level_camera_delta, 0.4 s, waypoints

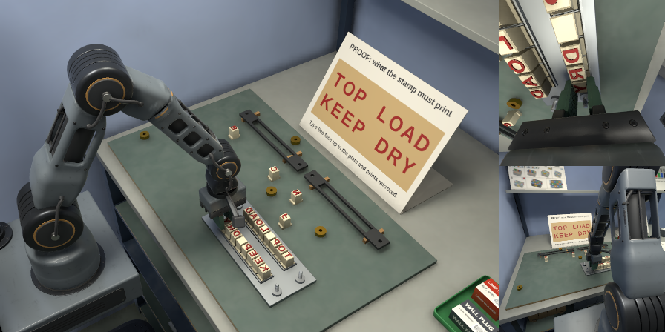R -64 1018 899, 0 100 0, -84 0 -54, 19. Base. Camera 1070, 0 69 73, 100 0 0

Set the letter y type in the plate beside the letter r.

R500502500500500500511 B500500500
